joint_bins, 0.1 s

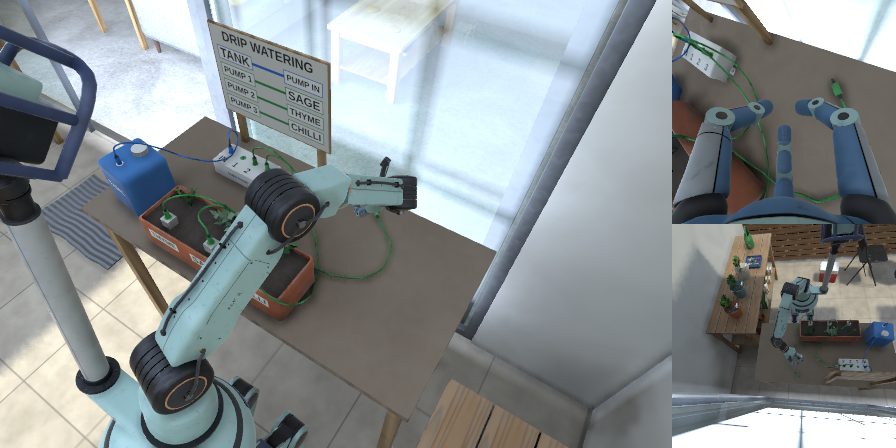R joints 17 34 81 57 59 47, 616 -14 932, 34 61 -72, 3 -77 -64, 30, tips 0 -23 147, 20 12 147, -20 12 146. Torso joints 192. Base. Camera -136 -432 1855, 53 35 -77, 55 -83 0

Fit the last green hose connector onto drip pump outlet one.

131 136 119 129 130 147 54 128 128 128 128 128 128 128 128 128 128 128 128 128
